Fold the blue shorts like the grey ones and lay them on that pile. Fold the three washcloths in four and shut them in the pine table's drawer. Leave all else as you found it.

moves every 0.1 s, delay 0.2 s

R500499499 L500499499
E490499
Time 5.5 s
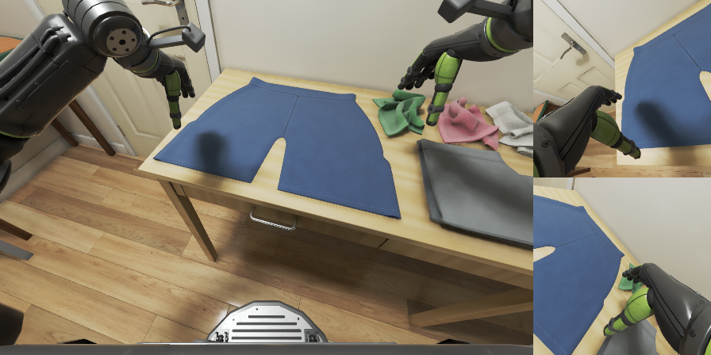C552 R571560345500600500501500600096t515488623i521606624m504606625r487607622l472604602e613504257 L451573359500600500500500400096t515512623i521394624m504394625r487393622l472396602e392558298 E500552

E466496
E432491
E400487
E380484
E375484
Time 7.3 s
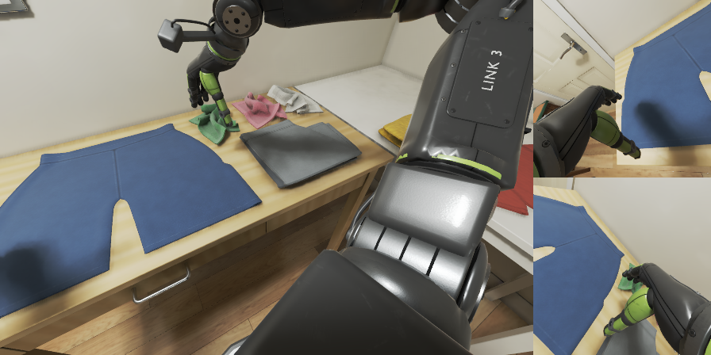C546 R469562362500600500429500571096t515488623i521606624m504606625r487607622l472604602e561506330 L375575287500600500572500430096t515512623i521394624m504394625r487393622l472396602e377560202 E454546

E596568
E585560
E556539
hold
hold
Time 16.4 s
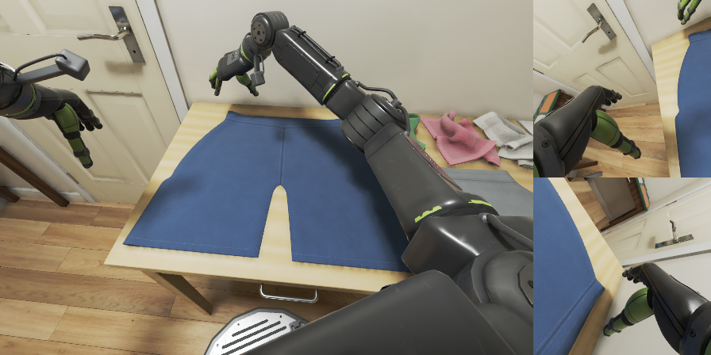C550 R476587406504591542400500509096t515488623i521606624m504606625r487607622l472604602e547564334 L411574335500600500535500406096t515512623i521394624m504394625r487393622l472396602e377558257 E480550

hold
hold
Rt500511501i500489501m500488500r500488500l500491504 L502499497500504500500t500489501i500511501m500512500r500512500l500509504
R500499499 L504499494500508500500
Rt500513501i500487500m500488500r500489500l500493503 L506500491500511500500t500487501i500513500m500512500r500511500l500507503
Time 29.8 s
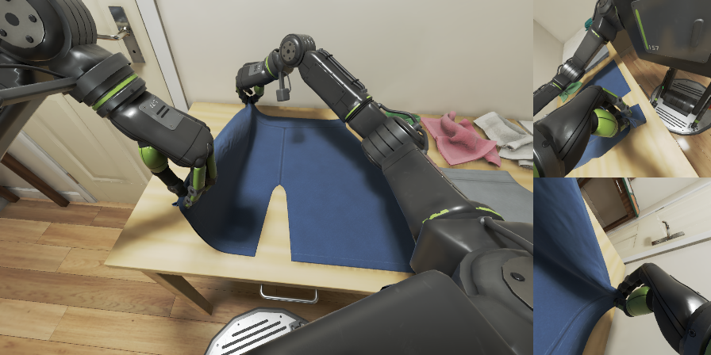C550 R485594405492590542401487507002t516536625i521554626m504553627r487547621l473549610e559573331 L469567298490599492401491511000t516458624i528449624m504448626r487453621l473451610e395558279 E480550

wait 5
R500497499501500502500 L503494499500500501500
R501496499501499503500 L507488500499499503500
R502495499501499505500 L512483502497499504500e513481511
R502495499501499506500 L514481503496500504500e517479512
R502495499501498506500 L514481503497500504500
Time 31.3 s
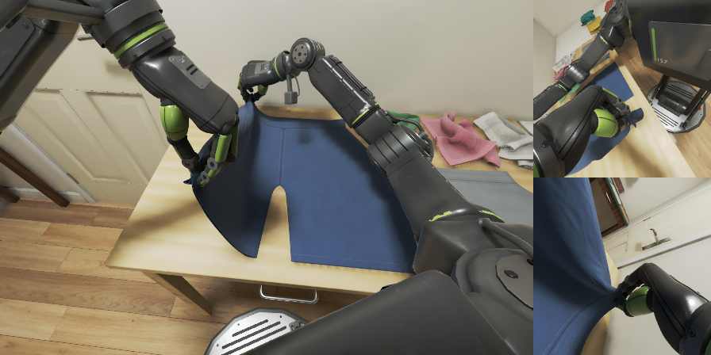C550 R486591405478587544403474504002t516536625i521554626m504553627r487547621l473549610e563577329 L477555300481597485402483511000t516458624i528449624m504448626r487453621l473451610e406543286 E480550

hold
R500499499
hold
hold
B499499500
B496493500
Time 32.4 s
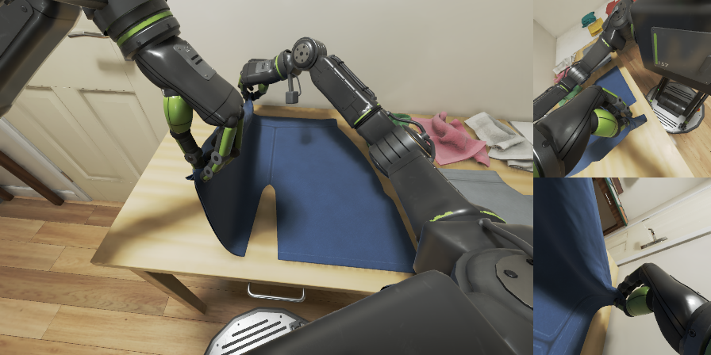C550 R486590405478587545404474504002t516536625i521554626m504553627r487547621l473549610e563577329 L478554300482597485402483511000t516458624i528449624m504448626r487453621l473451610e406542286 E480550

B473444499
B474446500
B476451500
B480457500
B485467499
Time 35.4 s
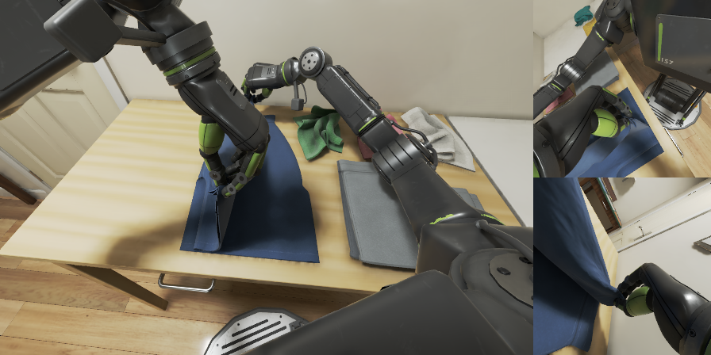C550 R488593405467583545407463501002t516537625i521555626m504553627r487547621l473549610e567583326 L486563299472595486404474512000t516458624i528449624m504448626r487453621l473451610e411537288 E480550

R504504498501498506500 L516519495500500505500e518503508
R505504498500499505500 L515520495501501505500e517503507
R504505498500499505500 L515521496501501505500e518504507
R504504498501499505500 L516521496501500505500e518502506
R504505499501499505500 L515521496501500505500e520497505
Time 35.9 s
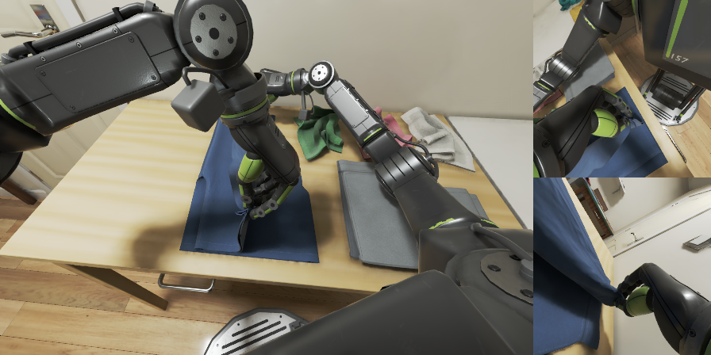C550 R489595404458579545411454498002t516537625i521555626m504553627r487547621l473549610e568587324 L494573297463592487407465512000t516458624i528448624m504448626r487453621l473451610e419538291 E480550

R500498499500500500500 L500499499500500500500e500500500
hold
hold
R499499499
hold
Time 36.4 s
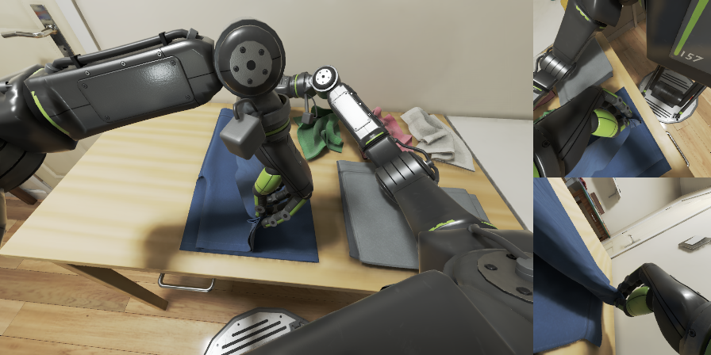C550 R490596404454577545413450497002t516537625i521555626m504553627r487547621l473549610e569588323 L497578297460591487409461512000t516458624i528448624m504448626r487453621l473451610e423538293 E480550

hold
hold
hold
hold
hold
hold
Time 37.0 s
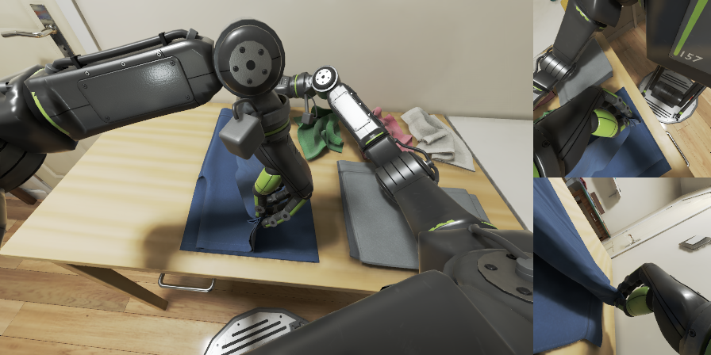C550 R490596404455577545413450497002t516537625i521555626m504553627r487547621l473549610e569588323 L497578297460591487409461512000t516458624i528448624m504448626r487453621l473451610e423538293 E480550

hold
hold
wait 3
Re505494501
Re511486503
Re514481504
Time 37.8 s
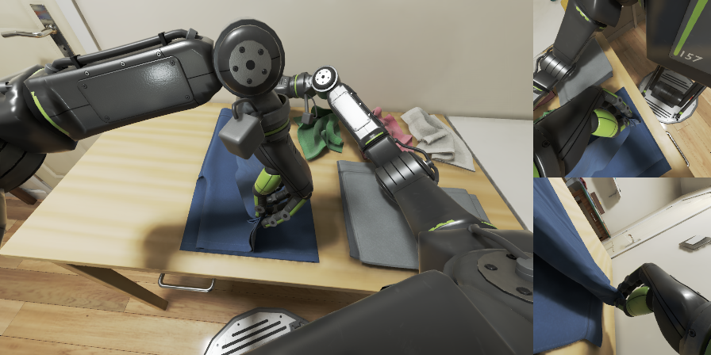C550 R490596404454577545413450497002t516537625i521555626m504553627r487547621l473549610e569589323 L497578297460591487409461512000t516458624i528448624m504448626r487453621l473451610e423538293 E480550

Re513480504 L499499498
Re511480504
Re509481504
R499499499e507481504
Re506481503
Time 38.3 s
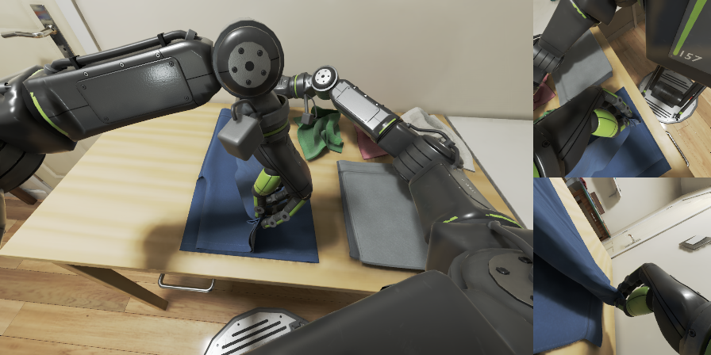C550 R490596404455577545413450497002t516537625i521555626m504553627r487547621l473549610e575579325 L497578296460591487409461512000t516458624i528448624m504448626r487453621l473451610e423538293 E480550

Re505481503
Re503483503
Re502483503
Re501483503
R500499499e500484503
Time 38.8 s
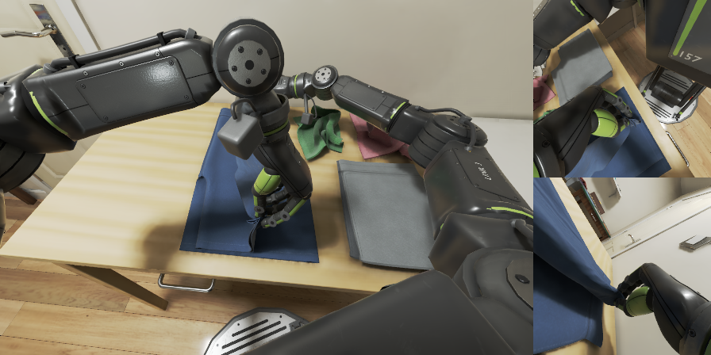C550 R490596404454577545413450497002t516537625i521555626m504553627r487547621l473549610e579567327 L497578296460591487409461512000t516458624i528448624m504448626r487453621l473451610e423538293 E480550

Re499483503
hold
hold
hold
hold
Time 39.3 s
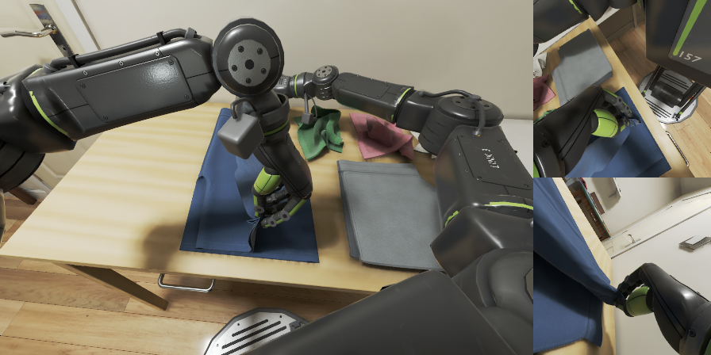C550 R490596404454577545413450497002t516537625i521555626m504553627r487547621l473549610e579560327 L497578296460591487409461512000t516458624i528448624m504448626r487453621l473451610e423538293 E480550

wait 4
R500500498500500499500 L503504498500500501500
R502501498 L507509497500500502500e507495501
R503503499500501499500 L511514497501500503500e513489501
R504504499500501499500 L513517497501500504500e517490502
R504504498500500498500e501505499 L514519496501500504500e519496503
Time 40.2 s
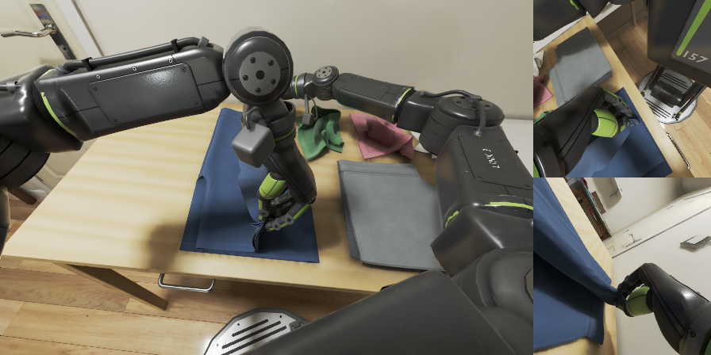C550 R491597404455577545413451497002t516537625i521555626m504553627r487547621l473549610e580560327 L499581296458590487409459512000t516458624i528448624m504448626r487453621l473451610e425537293 E480550

R503504498e501506499 L514519496501501503500e519502504
R502506498499500499500e500506499 L514520497500501503500e519505504
R503505498499501499500e501506499 L513520497500500503500e520507504
R503505498e501507499 L513520496501500503500
R503505498500500499500e501507498 L512520496501500503500
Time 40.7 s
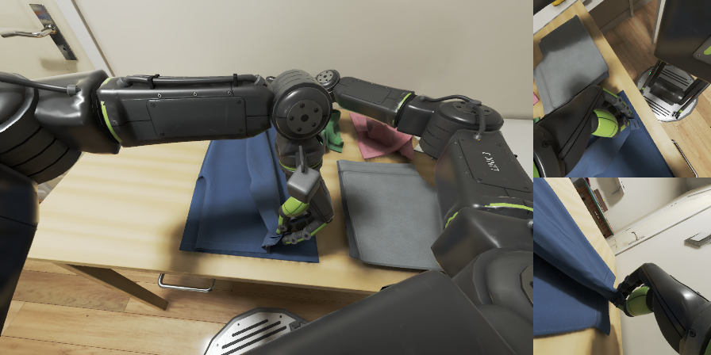C550 R493600404457579544412453498002t516537625i521555626m504553627r487547621l473549610e580562327 L507592295451587488413453513000t516458624i528448624m504448626r487453621l473451610e434536294 E480550

R502505498e500507499 L511519497501500503500
R502504498e500506499 L510517497500500502500e517517503
R502504498500500499500e500506499 L508512497500500502500e512517502
R501501499e500505499 L505508498e508513502
L502504498e504508501
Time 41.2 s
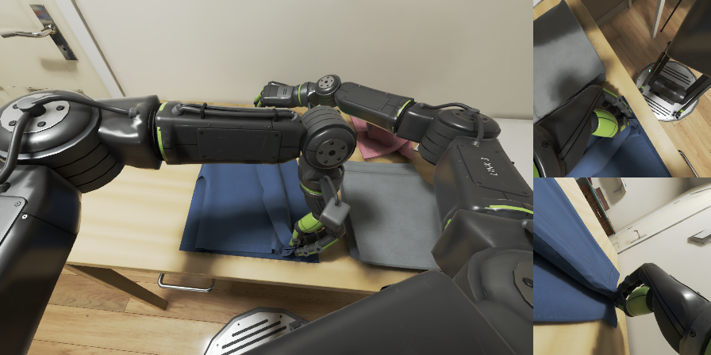C550 R495604403458579544411454499002t516537625i521555626m504553627r487547621l473549610e581565326 L513602294447584488415448513000t516458624i528448624m504448626r487453621l473451610e444541296 E480550

R499499499
hold
hold
R501498499i499489496r500501500l500501500 L501499499t504468482
R502497499500501499500t500510496i499497498m499498497r499508502l499506501 L502499498500500498500t502480490i492507496m500503497r499493502l498494501
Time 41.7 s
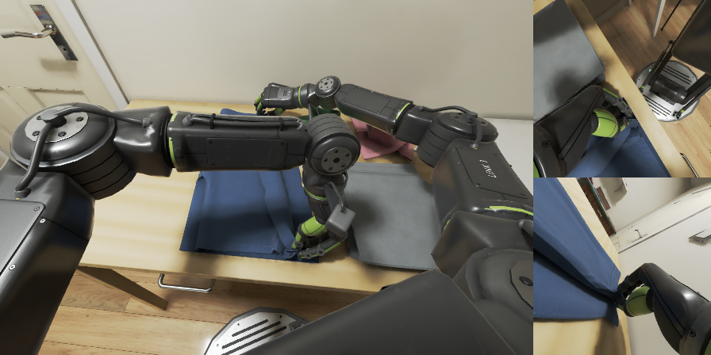C550 R495605403459580544411455499002t516537625i521555626m504553627r487547621l473549610e581567326 L514604294446583488416447513000t516458624i528448624m504448626r487453621l473451610e445545297 E480550

R503497498500501498500t500493500i500512500m499513499r499517502l497520501 L503498498t500505499i493490501m500489500r499482502l497482501
R503497498t499481500i499519500m500520500r499524500l499526500 L503498498500500498500t499524501i496480501m500478500r500473501l499473500
R503498498500500499500t500478500i500517499m501522499r500518499 L504498498500500498500t500529502i499481500m501481499r500481499l502478499
R503497498500500499500t500485500i500513499m501513499r501509499 L503498499500500498500i499484499m500485499r501491498
R503497499500500498500t500495500m500505499r501508500l501506499 L503498499500500498500t500508500i498493500m500493500r501494499l501495499
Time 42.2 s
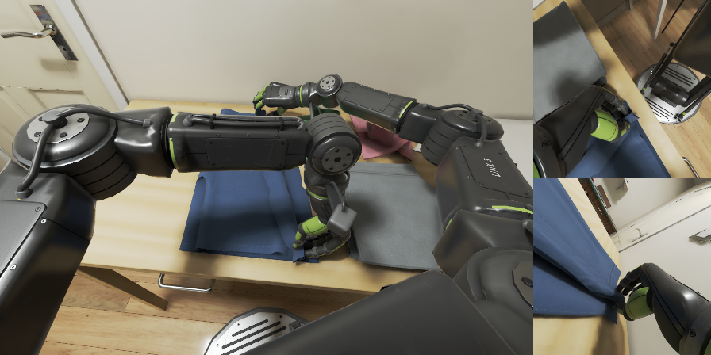C550 R496604403461580545410456499028t515525625i521569626m504569627r486567622l471571610e582565325 L516604293448585488414450513023t515471624i522433626m504432626r487431623l470428611e446545297 E480550

R503497499i500503500r501506500 L503498499500500498500t500501500i499497500
R503497498 L503498498500500498500
R503497498500501499500 L503498498500500498500
R502497498500501498500 L503498498500500498500
R502497498 L503497499500500498500m500501500
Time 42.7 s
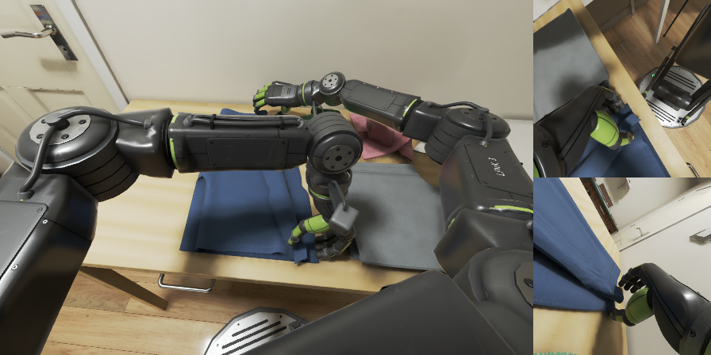C550 R498604403462581545409458500046t515516625i521577625m504577626r488578622l472580609e583564325 L518603293452587488413453513047t515484624i521422625m504422625r488423622l472420609e446546297 E480550

R503498498500500499500 L503497499500500498500
R503497499500500499500 L503498499500500498500
hold
R500498499
L499499498
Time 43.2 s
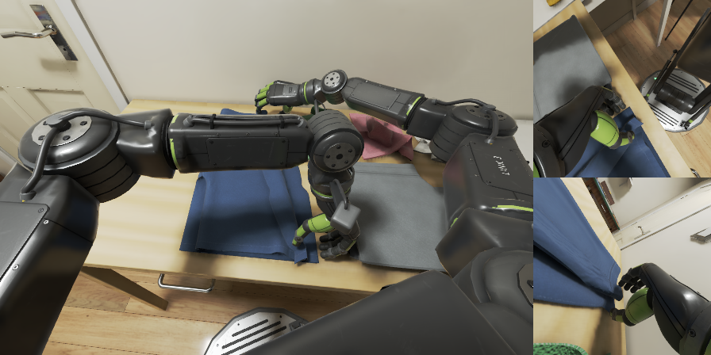C550 R500603403465582545408460500046t515516625i521577625m504577626r488578622l472580609e584563325 L520603293455588488411456513046t515484624i521422625m504423625r488422622l472420609e446547297 E480550

hold
R500497498 L500498499500500499500
R500491498500500498500 L500491499500499496500
R500484498500501496500 L500483499500499493500
R500478497500501494500 L499476500499499489500e484492499
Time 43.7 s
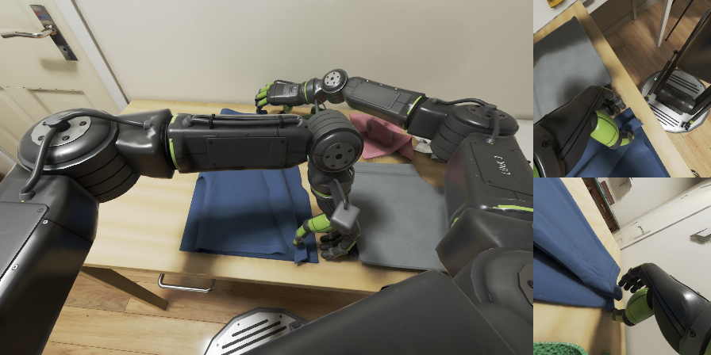C550 R500602402465582545408461501046t515516625i521577625m504577626r488578622l472580609e585562324 L520602293456589488411457513046t515484624i521422625m504423625r488422622l472420609e446547297 E480550

R502475496499501492500 L499473502499498486500e477485497
R504476495497502493500 L495473503501497488500e476479495
R505480493496502495500 L491476505503497491500e478479494
R507483491496502496500 L484478509503497493500e474490494
R508485489495502496500 L476480512503496494500e469501494
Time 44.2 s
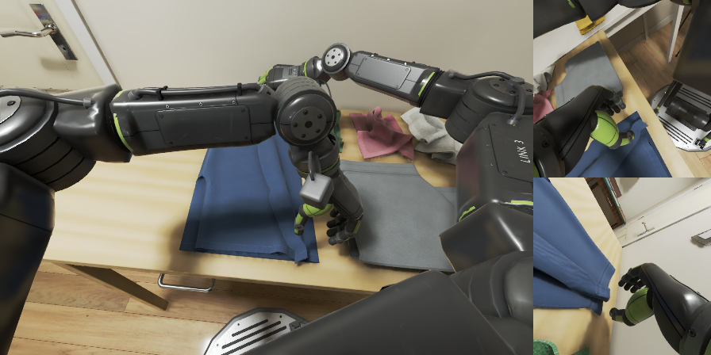C550 R503591401477588542404472505046t515516625i521577625m504577626r488578622l472580609e586550325 L519588295476596488403477509046t515484624i521422625m504423625r488422622l472420609e433538295 E480550

R509486486495502496500 L468481515504495494500
R510486484495502496500 L464481517504496494500
R511487482495502497500e510486492 L460483518504496494500
R511489481495502497500e510488492 L458485519504496494500
R510490481495502496500 L458488520504496494500
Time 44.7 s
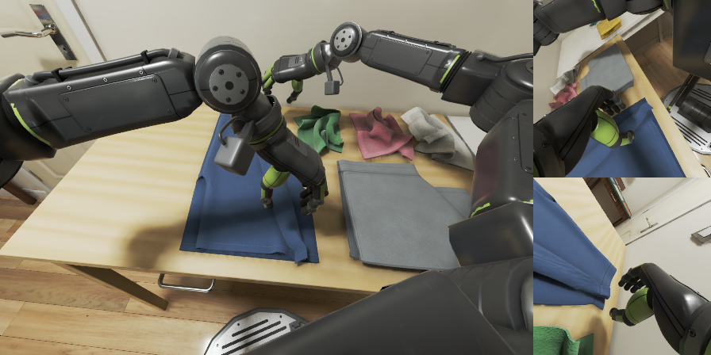C550 R509584393485592535403480511046t515516625i521577625m504577626r488578622l472580609e591542321 L503578304489599493401489500046t515484624i521422625m504423625r488422622l472420609e413539289 E480550

R510492481495503496500 L458490519504496494500
R510493481494502496500 L460494518503495495500
R509494482494502497500 L463497516503495496500
R508495482495502498500 L465498516502494498500
R509496482495502498500 L466499515501494500500e484501486
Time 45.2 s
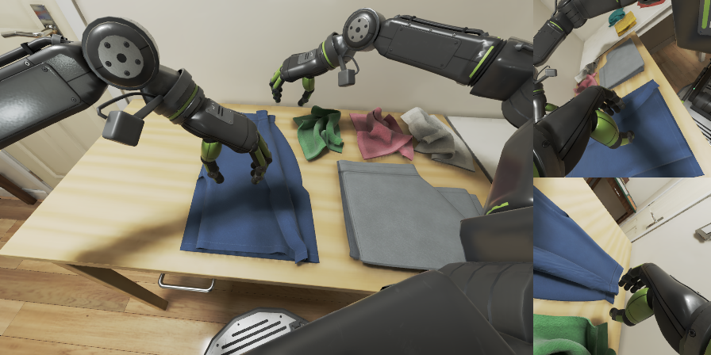C550 R515581384492596527402487516046t515516625i521577625m504577626r488578622l472580609e595539317 L483575314499600499400499492046t515484624i521422625m504423625r488422622l472420609e397544281 E480550

R509496482494501498500 L466500515500493501500e486500487
R508496481494501499500 L465500515500493500500e487500487
R507496481495502499500e508497492 L465500515500493500500e488502488
R508497480494502498500 L465501514500493500500
R508496479494501498500 L465501514500493500500
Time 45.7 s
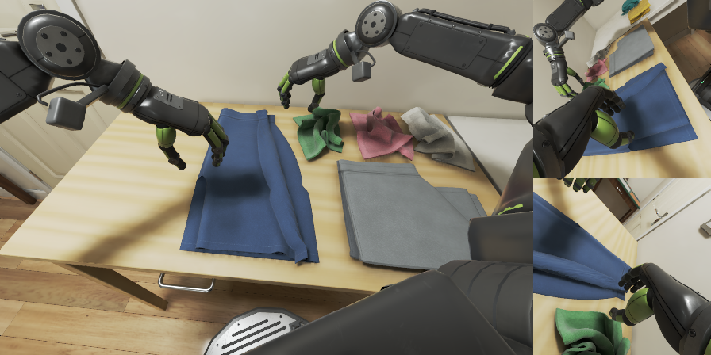C550 R519579374495598517403492521046t515516625i521577625m504577626r488578622l472580609e600538313 L464574323501600500402501479046t515484624i521422625m504423625r488422622l472420609e388545273 E480550

R508497479494501499500 L464503515500493501500
R507497479495502499500 L464504515500493501500
R507498479495502499500 L464505514500493500500
R506498480495502498500 L466505512501494500500
R505498481495501498500 L470505511501494500500
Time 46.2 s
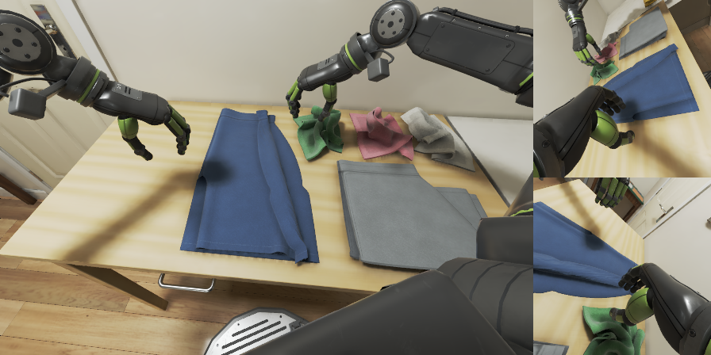C550 R525578362498600507403497525046t515516625i521577625m504577626r488578622l472580609e606539307 L443577333500600500406500465046t515484624i521422625m504423625r488422622l472420609e382549266 E480550

R504498485496501499500 L477504508500495500500
R503499489497501500500 L483503506e498498497
R502499494 L491501503500499501500e499497498
L497500500
hold
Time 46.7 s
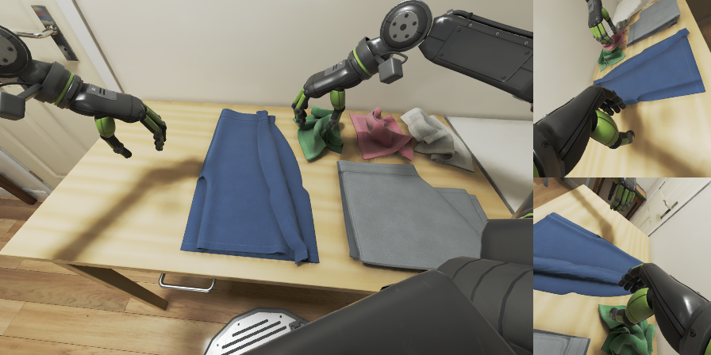C550 R527579356500600501404500527046t515516625i521577625m504577626r488578622l472580609e609540305 L432580337500600500409500459046t515484624i521422625m504423625r488422622l472420609e380551264 E480550

hold
R488499498500498500500t500508500i500495501m500493500r500494500l501494500
R476500497500496500500t500514500i500489501m500487500r500488500l501488500
R466502497500494499500t500513500i500488500m500487500r500487500l500488500
R461505497500492500500t500504499i500496499m500498499r500492500e475488521
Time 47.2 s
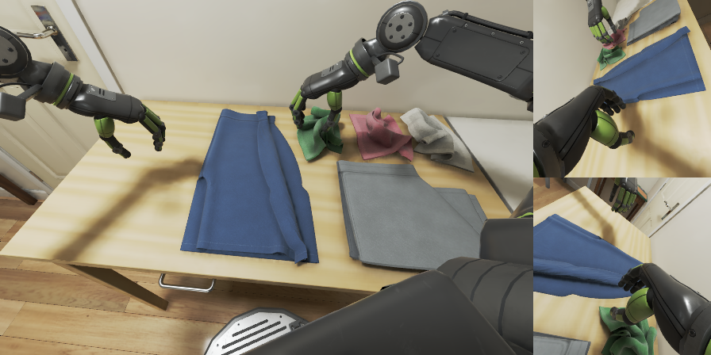C550 R524579355500600500403500525039t515520625i521574626m504573626r488575622l472576609e608540306 L432580337500600500409500459046t515484624i521422625m504423625r488422622l472420609e380550264 E480550

R460507496500492500500t501514495i500491497m500496498r500495500l500495500
R463509496500492500500t500503499i500496499m500498499
R467512496500492500500t501513496i499491498m500494499
R471514496501492501500t502521492i499488497m500492498
R475515496501492501500t503525489i499487495m500492497
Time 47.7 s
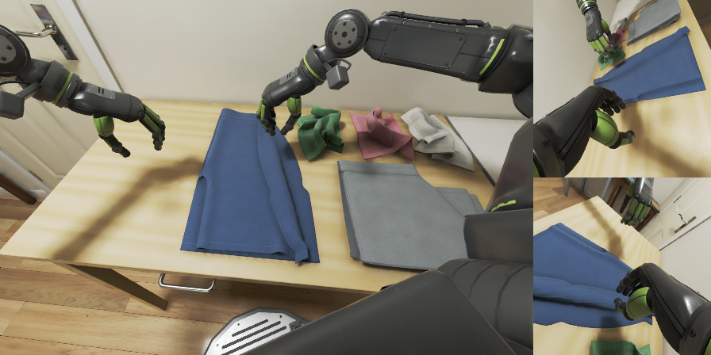C550 R504583354501600500401501511012t516535622i521561624m504563624r488563622l472564609e595534317 L432580337500600500409500459046t515484624i521422625m504423625r488422622l472420609e380550264 E480550

R478517496500492500500t499491504i501505502m500502501e479503513
R481518496500492500500t499484506i501505502m500505503e481503511
R484520497500493500500
R488523497500495500500
R491525497500496501500
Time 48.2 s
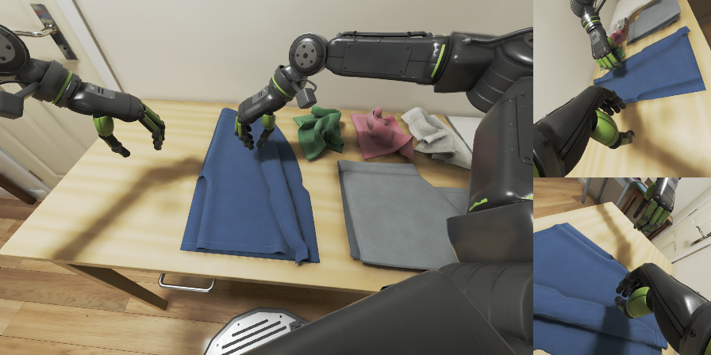C550 R492592353501600500400501496009t515536623i521560625m504561625r488562622l472564609e584536324 L432579337500600500409500459046t515484624i521422625m504423625r488422622l472420609e380550264 E480550

R495521497500496501500
R497515498501497500500
R499508499
hold
hold
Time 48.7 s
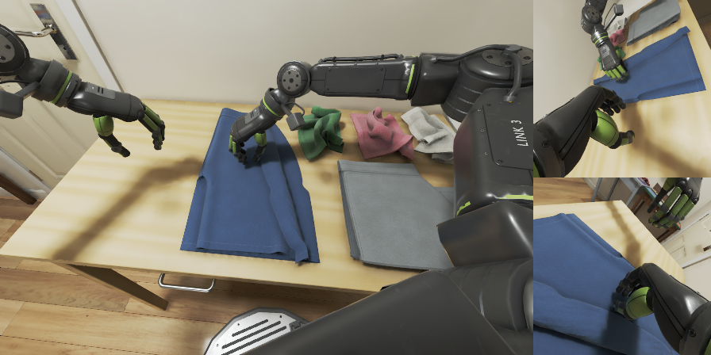C550 R488603352501600500401501488014t515532624i521561625m504561625r488562622l472564609e579542327 L432579337500600500409500459046t515484624i521422625m504423625r488422622l472420609e380550264 E480550

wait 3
R500500499
R500501499
R500502499
R500502499
R500502499
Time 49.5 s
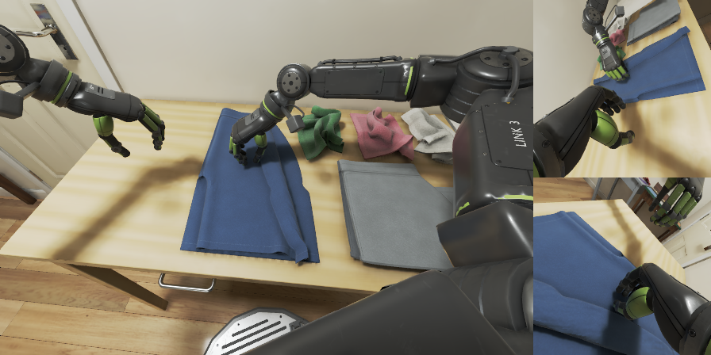C550 R488604352501600500401501489014t515532624i521561625m504561625r488562622l472564609e579542328 L432579337500600500409500459046t515484624i521422625m504423625r488422622l472420609e380550264 E480550

R500503499
R501503499
R501502499
R500502499
R500502499
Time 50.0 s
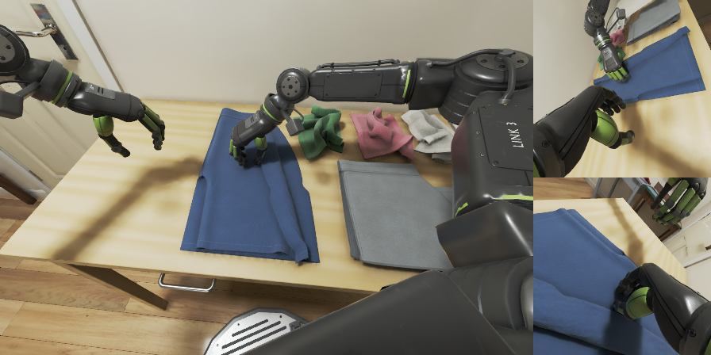C550 R488606352501600500401501489014t515532624i521561625m504561625r488562622l472564609e579543328 L432579337500600500409500459046t515484624i521422625m504423625r488422622l472420609e380550264 E480550

R500502499500500501500
R501502499
R501502499
R500499499
hold
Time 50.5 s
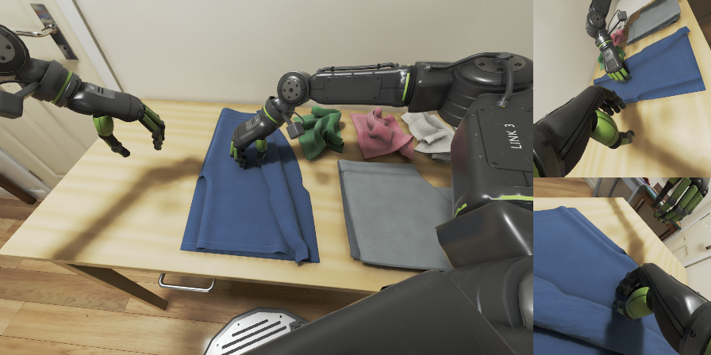C550 R488608352500600500401500489014t515532624i521561625m504561625r488562622l472564609e579544328 L432579337500600500409500459046t515484624i521422625m504423625r488422622l472420609e380550264 E480550

hold
hold
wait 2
R504498498
R509496497
R514496496500500499500
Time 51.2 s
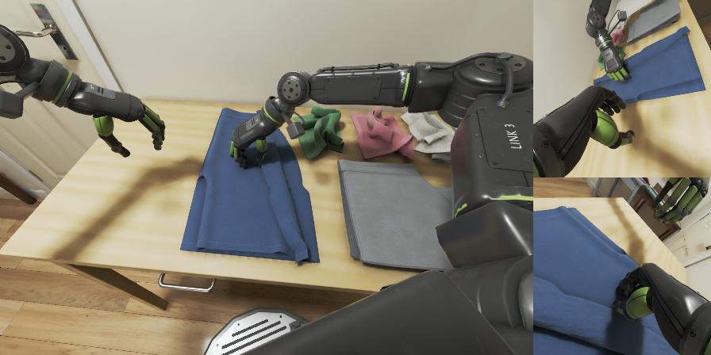C550 R488607352500600500401500489014t515532624i521561625m504561625r488562622l472564609e579544328 L432579337500600500409500459046t515484624i521422625m504423625r488422622l472420609e380550264 E480550

R517497496
R518498496
R519499497
R519499497
R518499496
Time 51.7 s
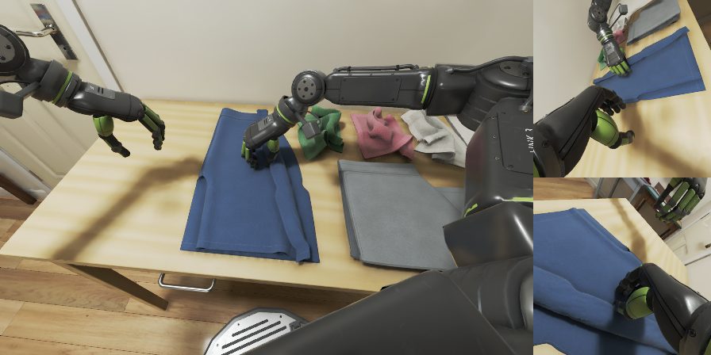C550 R496606350500600500401501489014t515532624i521561625m504561625r488562622l472564609e585544325 L432579337500600500409500459046t515484624i521422625m504423625r488422622l472420609e380550264 E480550

R518499496
R519499496
R519499496
R519498496e513499490
R519498497
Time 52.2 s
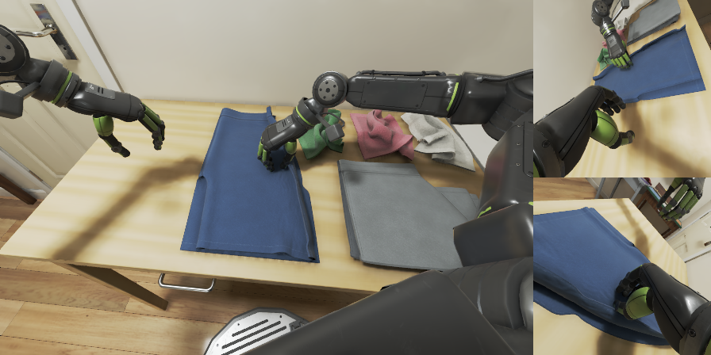C550 R507607349500600500401501489014t515532624i521561625m504561625r488562622l472564609e594546319 L432579337500600500409500459046t515484624i521422625m504423625r488422622l472420609e380550264 E480550

R519498497
R519499496
R519498497
R518498497
R516497497
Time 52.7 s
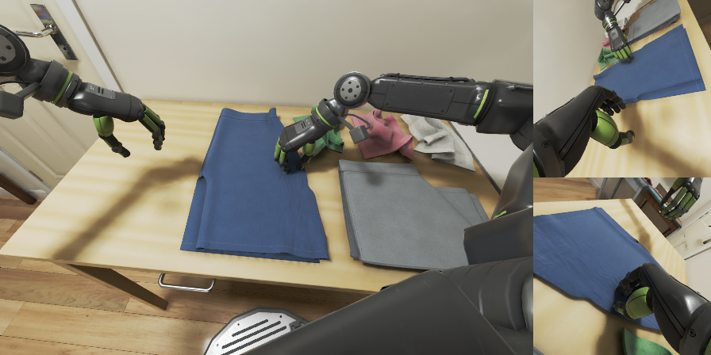C550 R518606347500600500401500489014t515532624i521561625m504561625r488562622l472564609e603547312 L432579337500600500409500459046t515484624i521422625m504423625r488422622l472420609e380550264 E480550

R513494497
R511491497
R510486497
R509483496
R508482497
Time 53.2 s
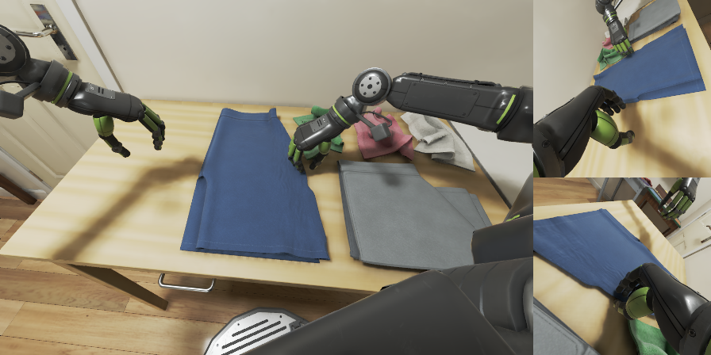C550 R525604346500600500401500489014t515532624i521561625m504561625r488562622l472564609e607548308 L432579337500600500409500459046t515484624i521422625m504423625r488422622l472420609e380550264 E480550

R506482498
R504484498
R502488498
R501493498
hold
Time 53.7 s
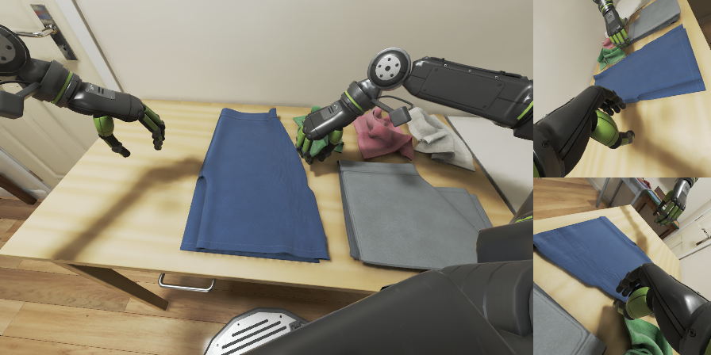C550 R528595345500600500401500489014t515532624i521561625m504561625r488562622l472564609e610547304 L432579337500600500409500459046t515484624i521422625m504423625r488422622l472420609e380550264 E480550

hold
hold
R499497499e499496501 L500497499
R499492499e499489500 L500491499e500492501
R499484499e500484500 L499484499e500486500
R500477499e500480500 L499477498e500481500
